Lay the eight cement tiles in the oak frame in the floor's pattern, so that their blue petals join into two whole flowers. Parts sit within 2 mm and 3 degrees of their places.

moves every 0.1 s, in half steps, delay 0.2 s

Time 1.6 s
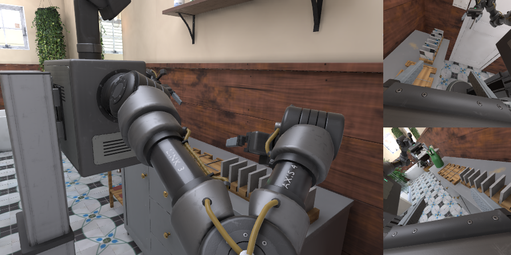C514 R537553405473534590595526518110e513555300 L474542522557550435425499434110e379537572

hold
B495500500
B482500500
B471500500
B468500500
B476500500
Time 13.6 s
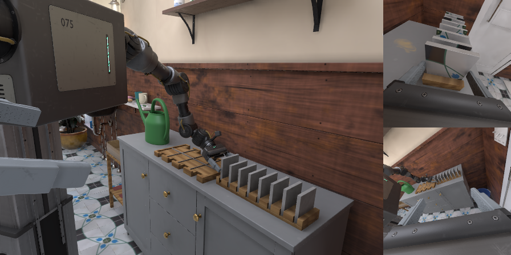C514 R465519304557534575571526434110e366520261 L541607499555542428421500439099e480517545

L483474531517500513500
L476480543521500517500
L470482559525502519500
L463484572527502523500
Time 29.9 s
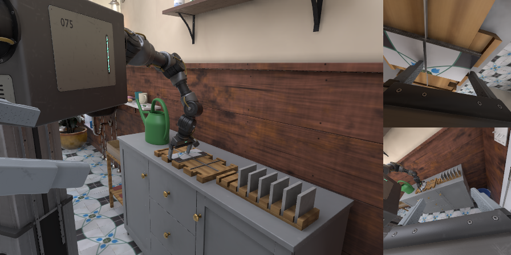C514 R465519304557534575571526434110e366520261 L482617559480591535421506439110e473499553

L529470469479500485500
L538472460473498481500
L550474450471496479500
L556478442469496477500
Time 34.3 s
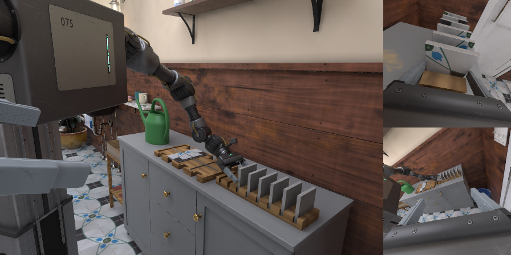C514 R465519304557534575571526434110e366520261 L556610480555544429421501439099e486524537

L488458512504500504500
L477468525510500510500
L464476541517500513500
L448480556521500515500
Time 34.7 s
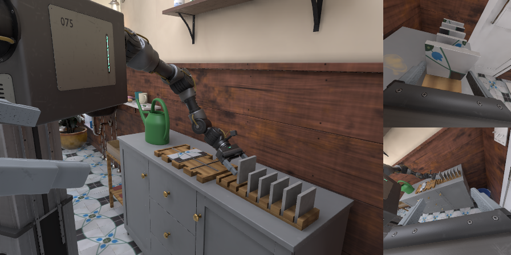C514 R465519304557534575571526434110e366520261 L553602483554549431421501439099e484514543

L435482571525500517500
L427486581525500517500
L421490585525500519500
L421492587525500519500
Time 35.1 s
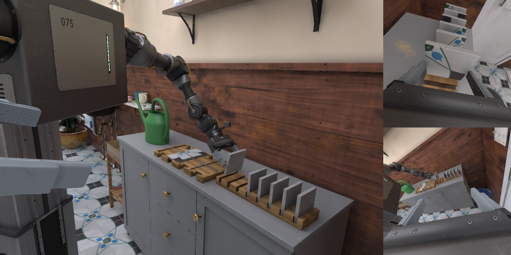C514 R465519304557534575571526434110e366520261 L540599497547566441421502439099e476499552

L423494587523500517500
L421498587523498517500
L419500589525498517500
L421500589523500517500
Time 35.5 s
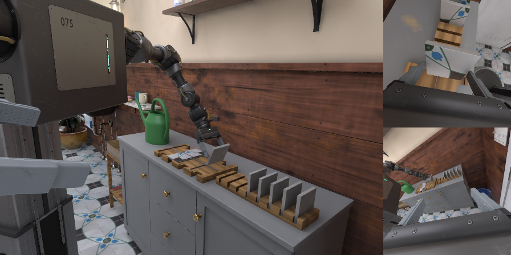C514 R465519304557534575571526434110e366520261 L523598516537581455421502439099e465488557

L421502587523500517500e458468512
L419504589525500519500
L421504587525498519500
L419506589525498519500
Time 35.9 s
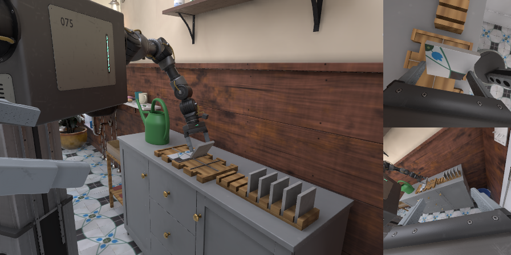C514 R465519304557534575571526434110e366520261 L506599535526592471421503439099e456480560

L420508591527500519500
L421510589529500521500
L423510587531498521500
L425512581531498523500
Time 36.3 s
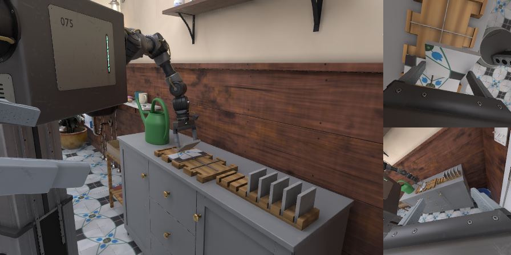C514 R465519304557534575571526434110e366520261 L489601555512599490421504439099e452475560

L433514573531498523500
L441516566531498523500
L448520556531498523500
L458522546529500521500
